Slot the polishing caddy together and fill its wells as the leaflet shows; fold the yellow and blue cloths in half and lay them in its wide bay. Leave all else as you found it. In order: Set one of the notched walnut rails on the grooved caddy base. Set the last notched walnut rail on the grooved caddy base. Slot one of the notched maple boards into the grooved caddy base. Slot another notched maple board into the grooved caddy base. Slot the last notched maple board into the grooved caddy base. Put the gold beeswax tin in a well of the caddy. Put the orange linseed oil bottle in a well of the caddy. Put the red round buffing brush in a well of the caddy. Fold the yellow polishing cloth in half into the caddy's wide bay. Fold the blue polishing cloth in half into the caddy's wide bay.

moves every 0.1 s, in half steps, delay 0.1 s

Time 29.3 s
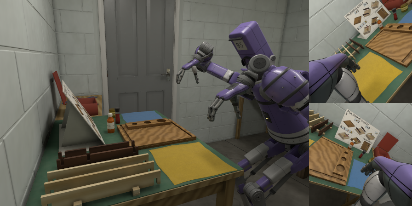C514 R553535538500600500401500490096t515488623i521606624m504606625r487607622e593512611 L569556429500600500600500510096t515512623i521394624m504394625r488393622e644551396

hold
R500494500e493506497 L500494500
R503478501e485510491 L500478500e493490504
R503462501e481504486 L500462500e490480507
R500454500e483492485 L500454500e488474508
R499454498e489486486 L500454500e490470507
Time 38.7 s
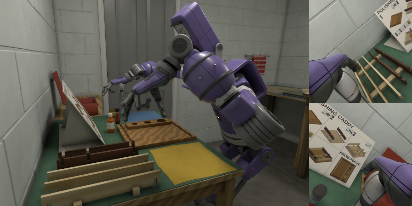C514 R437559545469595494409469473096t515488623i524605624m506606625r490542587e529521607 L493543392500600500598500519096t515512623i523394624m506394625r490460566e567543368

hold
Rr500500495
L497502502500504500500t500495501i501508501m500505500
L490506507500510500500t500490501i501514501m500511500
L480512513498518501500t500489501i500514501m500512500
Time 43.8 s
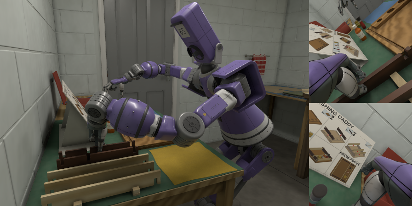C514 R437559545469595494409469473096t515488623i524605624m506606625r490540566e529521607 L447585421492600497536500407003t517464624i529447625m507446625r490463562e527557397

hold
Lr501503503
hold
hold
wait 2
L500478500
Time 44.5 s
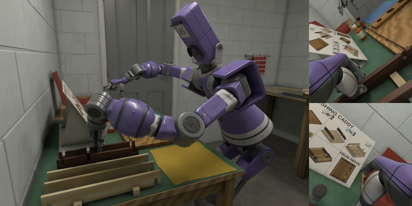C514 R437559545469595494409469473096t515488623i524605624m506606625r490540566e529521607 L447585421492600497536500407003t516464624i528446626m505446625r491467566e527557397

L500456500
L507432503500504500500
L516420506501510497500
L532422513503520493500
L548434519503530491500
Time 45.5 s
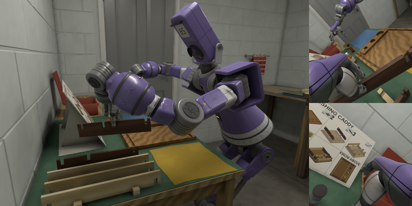C514 R437559545469595494409469473096t515488623i524605624m506606625r490540566e529521607 L463561427501600503502503400003t515464624i527447625m505445625r491467566e525545394

L557488522505536490500e509480485
L556488524505536490500e507480488
L554488525507538488500e506478491
L549492528506538491500e500476496
L542494532506538494500e496476500
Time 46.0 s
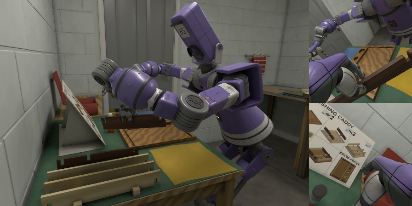C514 R437559545469595494409469473096t515488623i524605624m506606625r490540566e529521607 L479557433512599506469509405003t515464624i527447625m505445625r491467566e527539390

L534494538506538494500e489474509
L525498543505538497500e482472516
L513502549504538500500e475476528
L501506554505538504500e467476538
L485510562504538507500e461478554
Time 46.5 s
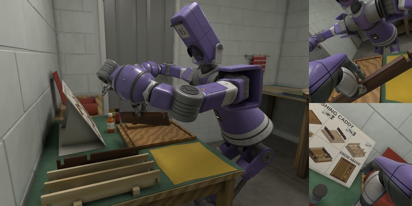C514 R437559545469595494409469473096t515488623i524605624m506606625r490540566e529521607 L487557445517599505436514425003t515464624i527447625m505445625r491467566e521531396

L470516567505536511500e457478566
L453520575505534516500e454476580
L441526579506532517500e455476593
L437528579506532520500e459478603
L441532571506530520500e469490599
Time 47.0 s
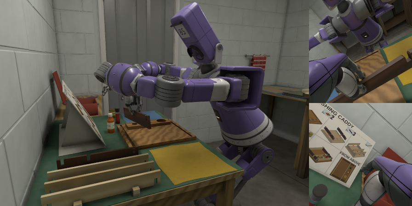C514 R437559545469595494409469473096t515488623i524605624m506606625r490540566e529521607 L478562462508600505416509447003t515464624i527447625m505445625r491467566e511527413

L455548555503522515500e478510583
L471558536502514511500e487522554
L485558517e495524525
L495546503
L497524499
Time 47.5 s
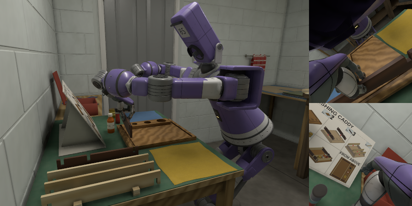C514 R437559545469595494409469473096t515488623i524605624m506606625r490540566e529521607 L467576475498600508407501464003t515464624i527447625m505445625r491467566e506530431

hold
hold
hold
L502502499
L502506499501496502500
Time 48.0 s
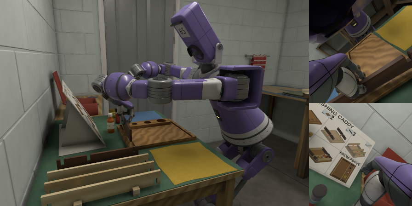C514 R437559545469595494409469473096t515488623i524605624m506606625r490540566e529521607 L467578475497600508407500463003t515464624i527447625m505445625r491467566e506530431

L502510499503494501500
L502512499502494499500
L502512499502494499500
L502510499502492499500
L502508499502494499500
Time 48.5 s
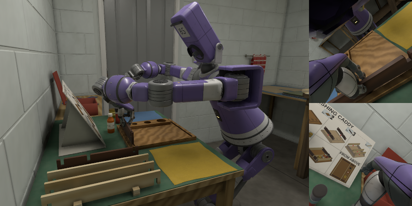C514 R437559545469595494409469473096t515488623i524605624m506606625r490540566e529521607 L467581475497600509409501458003t515464624i527447625m505445625r491467566e507533428

hold
L500502500
L500506500
L500510500
L500510500
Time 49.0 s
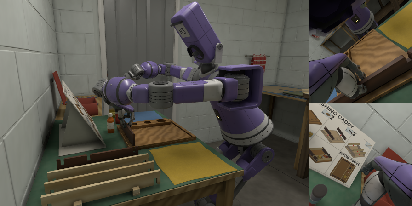C514 R437559545469595494409469473096t515488623i524605624m506606625r490540566e529521607 L467582475497599510410502457003t515464624i527447625m505445625r491467566e507534427

L498508501
L500510500
L500512500
L500512500
L500514500
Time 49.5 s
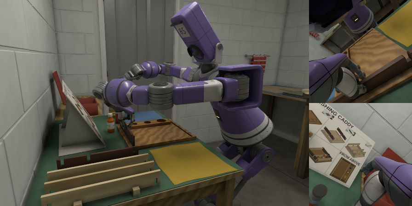C514 R437559545469595494409469473096t515488623i524605624m506606625r490540566e529521607 L467584475497599510410502457003t515464624i527447625m505445625r491467566e507535428

L500516500
L500520500500500500500
L498500501
L500500500
hold
hold
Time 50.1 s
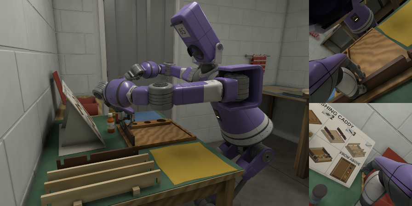C514 R437559545469595494409469473096t515488623i524605624m506606625r490540566e529521607 L467584475497599510410502457003t515464624i527448625m505445625r491467566e507535427

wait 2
Lt504468485i493515493r500500501
Lt502484494i497508497m500507497
L500504500t500501500i500499500m500501500r500500499
Lm500499500r500500499
L500498500t500501500i500498500m500498500
L500480500t500501500i500498500m500498500
L498462497500498500500t500502500i500497500m500497500
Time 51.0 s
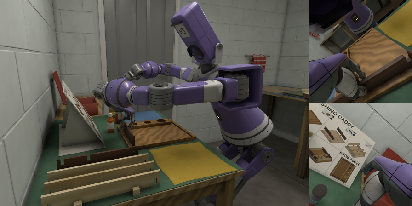C514 R437559545469595494409469473096t515488623i524605624m506606625r490540566e529521607 L467584475497599510410502457008t515467625i528445625m505443625r491467566e507535428

L494456480500488500500t500508500i500489500m500491500r500497500
L491460460499476498500t500508500i499488500m500489500r499495501
L490474447499466498500i497490500m501492500r499495500
L487486444499464498500t500502500r499496500
L486492442500462496500i498498500e518490448
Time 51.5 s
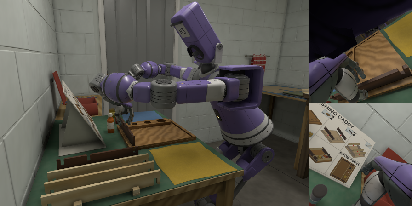C514 R437559545469595494409469473096t515488623i524605624m506606625r490540566e529521607 L465575465496600508422502438028t515475624i525432625m506432625r490461566e510532417

L486494442500462496500e521494451
L485492440499462498500i499500500e521496451
L487494439499462498500
L486494442498464497500
L486492442498464497500
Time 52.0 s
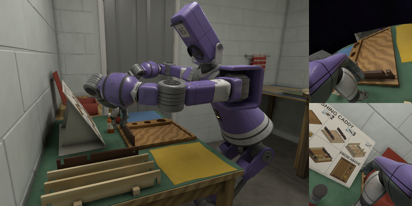C514 R437559545469595494409469473096t515488623i524605624m506606625r490540566e529521607 L461573449497600506448503415028t515475625i524432625m506432625r490460566e515530405

L486492442499462498500
L486494442499462498500
L486494442498462497500
L486494442498464497500
L486492442499464498500e525490469
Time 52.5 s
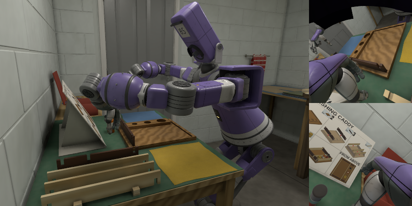C514 R437559545469595494409469473096t515488623i524605624m506606625r490540566e529521607 L458571435498600504478503403028t515475625i524432625m506432625r490460566e520530397

L486492442499462498500e524488470
L486492442498462497500e524490475
L486494442496464498500
L485494440497464499500
L486496442499462498500
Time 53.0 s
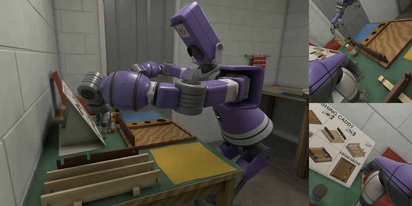C514 R437559545469595494409469473096t515488623i524605624m506606625r490540566e529521607 L454569417499600501515501401028t515475625i524432625m506432625r490460566e527528389

L488512448499466498500
L489528457499472498500
L493538474499482498500
L498536489
L499524498
